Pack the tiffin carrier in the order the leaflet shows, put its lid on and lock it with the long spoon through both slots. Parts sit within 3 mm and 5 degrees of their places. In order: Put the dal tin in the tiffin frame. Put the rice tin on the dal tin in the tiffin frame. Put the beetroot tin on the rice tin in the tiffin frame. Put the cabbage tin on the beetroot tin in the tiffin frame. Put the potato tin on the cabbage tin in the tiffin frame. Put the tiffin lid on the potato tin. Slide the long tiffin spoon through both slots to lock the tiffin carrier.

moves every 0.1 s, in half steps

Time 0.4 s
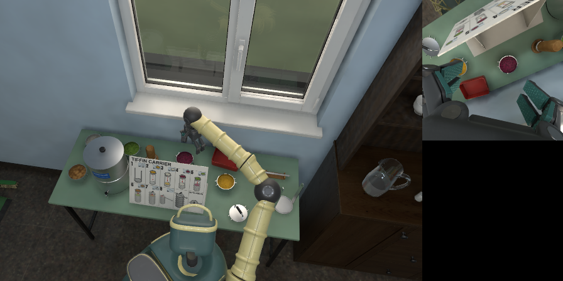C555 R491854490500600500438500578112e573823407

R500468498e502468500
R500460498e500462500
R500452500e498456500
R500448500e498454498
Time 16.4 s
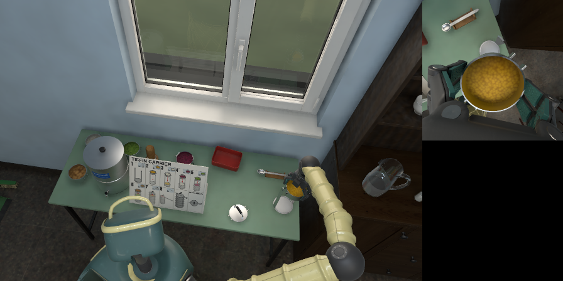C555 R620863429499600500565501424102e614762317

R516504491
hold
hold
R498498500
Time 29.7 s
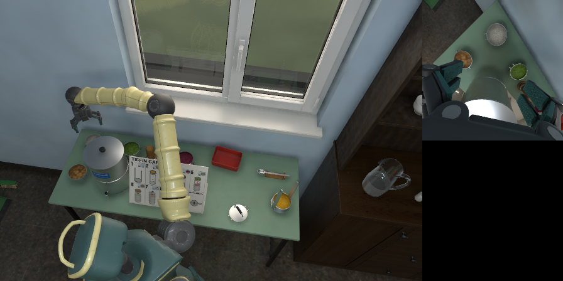C555 R350855517501600499591500541112e456764473

R459592555502532502500
R463594551502530502500
R465598545502530500500
R469600541502532502500
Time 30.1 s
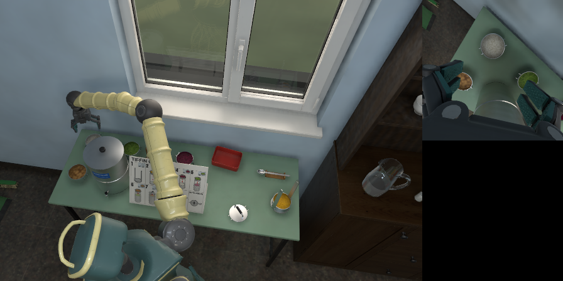C555 R342875528501600499598500519112e442777476

R471604537502532502500
R477604535502530502500
R479600528502528500500
R483590522502526500500
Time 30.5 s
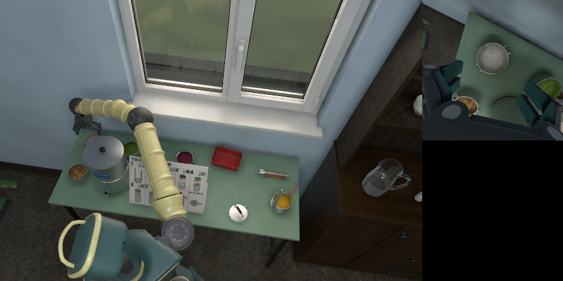C555 R337897536501600499600499496112e431793478

R488576514502522502500e468546499
R494560510502516502500
R496538506502510502500
R498524502502506500500
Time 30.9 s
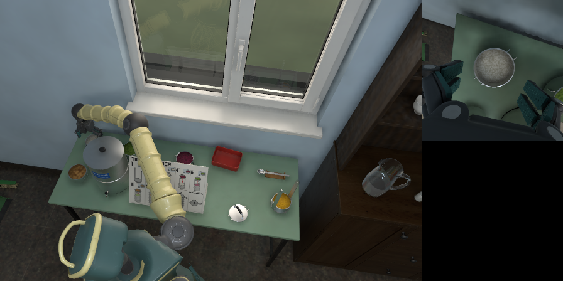C555 R335911538500600499599500484112e425802478

R500510502502504500500
hold
hold
R500498498
hold
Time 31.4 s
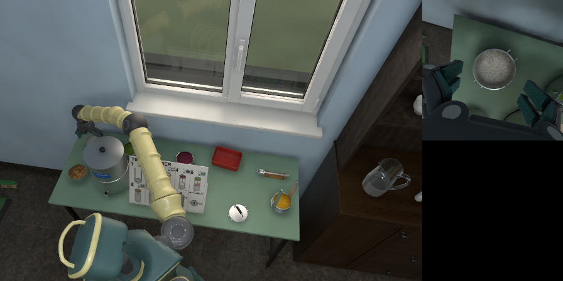C555 R335912539500600500598500482112e425802478

hold
hold
R502498500
hold
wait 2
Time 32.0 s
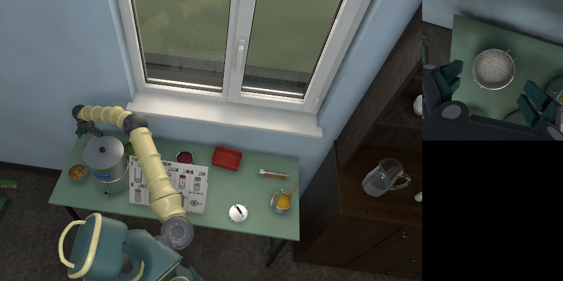C555 R335912539500600500598500482112e425802478

R500508502500504500500
R502520506500508500500
R504540508500508500500
R502556506500506500500
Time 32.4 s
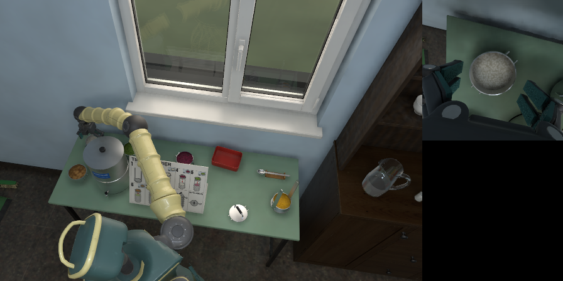C555 R336918540500600500597500477112e424805478

R500558504
R500552500
R500538498
R500524498
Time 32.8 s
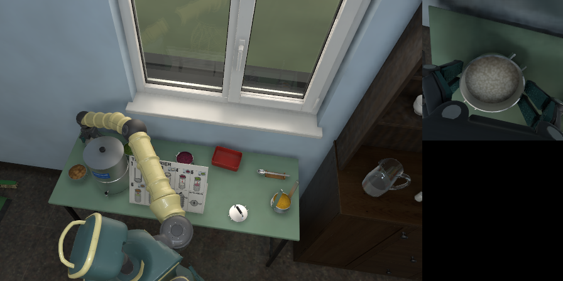C555 R336928540500600500597500477112e422813478

R500510500
hold
hold
hold
R500500498500500500460
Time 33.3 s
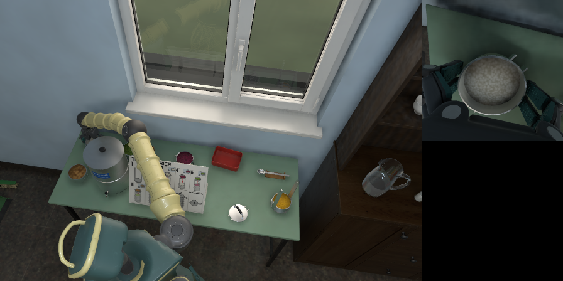C555 R336929540500600500597500477112e422814478

R498500498500500500460
R498498500500500500460
R500498500500500500490
R500492498502500500490
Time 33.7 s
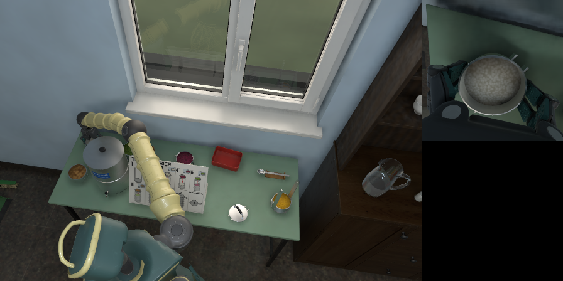C555 R336929540500600500597500477103e422814478

R500478498502500500490
R500450500
R500420500
R504392496
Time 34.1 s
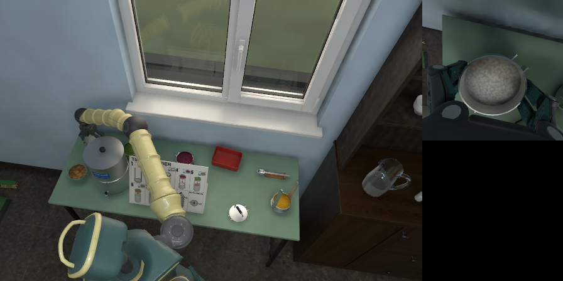C555 R336917540500600501597500477103e424807478

R508372492500498500500e528410493
R514362486500494500500
R519362476498490498500
R527366467498486498500
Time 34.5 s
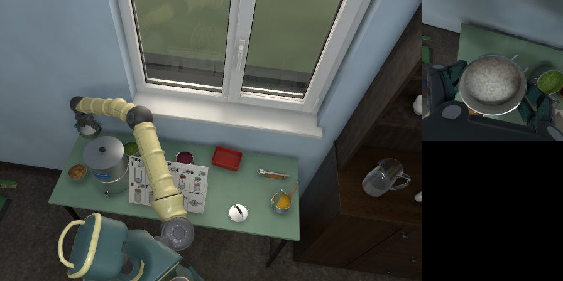C555 R339892537500600501598501481102e432788477

R535370463498484498500
R541376457500484498500
R547380451500482500500
R553386445498480500500
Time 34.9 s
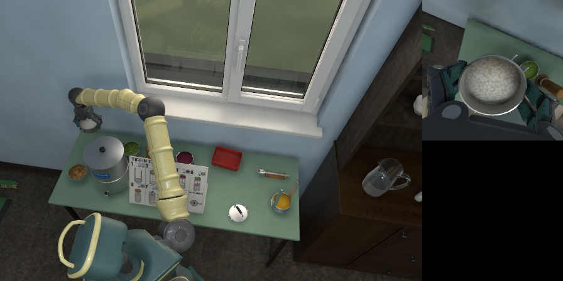C555 R348863527499600502600501495102e447769474

R557392439498480498500e579426476
R562402433498480498500e583430472
R568412426498480498500
R574426420498480498500
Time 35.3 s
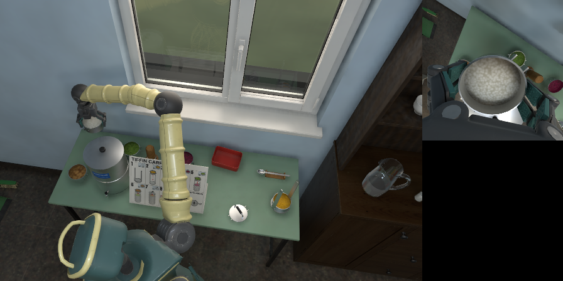C555 R362844512499600501600501510102e466754468

R576442418498482498500
R570464426498484498500
R559484437498488498500
R543496451498492498500
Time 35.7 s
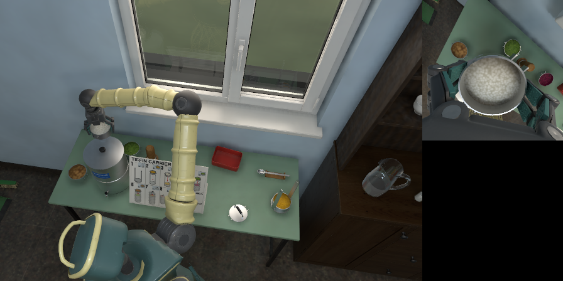C555 R375837499499600501598501519102e485747464

R527502469498494498500
R514502484
R506502492
hold
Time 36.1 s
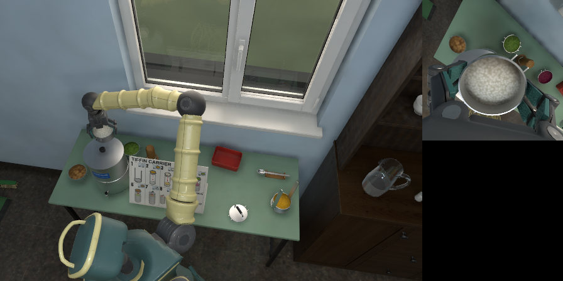C555 R379838494500600500598500522103e490747463

hold
hold
B500500498
B500500493
B500500485
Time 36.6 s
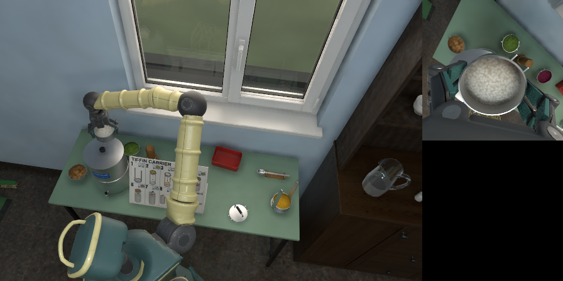C555 R381838495500600500598500521103e491747462

B500500476
R502496500 B500500467
B500500459
R502498500 B500500451
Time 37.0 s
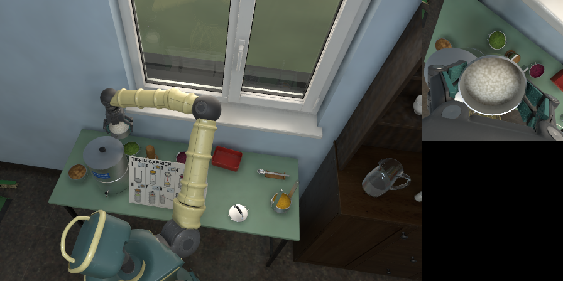C555 R401838501500600500599500510102e505747458

R504498500 B500500445
B500500439
B500500433
B500500428
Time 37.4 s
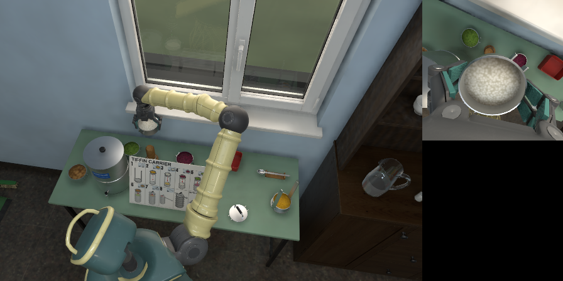C555 R438838507500600500600500491103e531747445

B500500424
B500500420
R501496497 B500500418
B500500417
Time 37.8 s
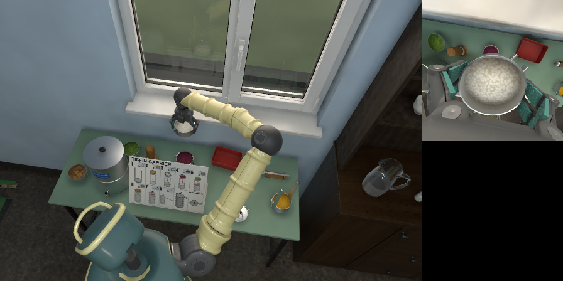C555 R480838504500600500596500471103e560747421

B500500416
B500500416
B500500418
B500500420
